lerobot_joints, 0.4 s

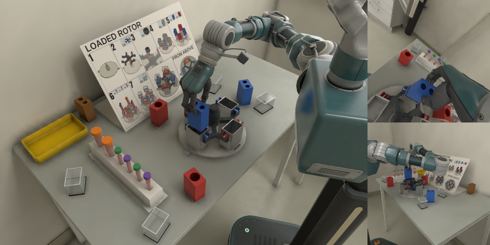R joints 56 69 -46 136 89 -70 3, 381 -122 972, -1 0 -100, 51 86 0, 33, tips 14 21 124, 23 69 125, 6 70 125, -10 42 56, -22 41 51. Torso joints 640. Base. Camera 263 551 1583, 17 -69 -71, -97 -23 -1
{"j1.pos": 56.1, "j2.pos": 69.2, "j3.pos": -45.8, "j4.pos": 135.7, "j5.pos": 89.2, "j6.pos": -69.9, "j7.pos": 2.6, "grip.pos": 35, "thumb_x.pos": 14.4, "thumb_y.pos": 21.0, "thumb_z.pos": 124.3, "index_x.pos": 23.3, "index_y.pos": 69.2, "index_z.pos": 125.4, "middle_x.pos": 5.9, "middle_y.pos": 69.6, "middle_z.pos": 125.4, "ring_x.pos": -9.9, "ring_y.pos": 42.4, "ring_z.pos": 56.0, "little_x.pos": -21.7, "little_y.pos": 41.5, "little_z.pos": 51.2, "t1.pos": 639.7, "forward.pos": 0.0, "left.pos": 0.0, "turn_left.pos": 0.0}

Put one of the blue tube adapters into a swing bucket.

{"j1.pos": 53.1, "j2.pos": 69.2, "j3.pos": -47.5, "j4.pos": 135.8, "j5.pos": 85.3, "j6.pos": -67.6, "j7.pos": 2.0, "grip.pos": 19, "thumb_x.pos": 16.3, "thumb_y.pos": 47.2, "thumb_z.pos": 117.2, "index_x.pos": 21.7, "index_y.pos": 54.8, "index_z.pos": 121.5, "middle_x.pos": 5.3, "middle_y.pos": 57.3, "middle_z.pos": 121.1, "ring_x.pos": -10.0, "ring_y.pos": 42.6, "ring_z.pos": 55.6, "little_x.pos": -20.9, "little_y.pos": 40.6, "little_z.pos": 52.0, "t1.pos": 639.8, "forward.pos": -0.1, "left.pos": -0.1, "turn_left.pos": 0.0}
